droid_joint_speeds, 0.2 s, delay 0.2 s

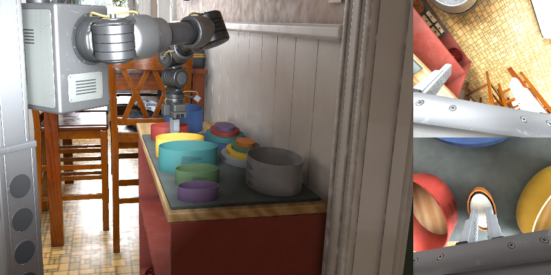R joints 96 10 -115 89 -66 6 21, 536 -96 49, 1 0 -100, -53 -85 0, 16. L joints -35 136 34 121 -61 25 155, 439 371 249, 0 0 -100, 0 100 0, 110. Torso joints 674. Base. Camera -827 -1120 451, 82 53 -23, 55 -84 2

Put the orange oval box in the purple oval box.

[-0.03, -0.01, -0.01, -0.03, 0.01, -0.02, 0.01, 0.86, 0.00, 0.00, 0.00, 0.00, 0.00, 0.00, 0.00, 0.00, 0.000, 0.000, 0.000, 0.00]
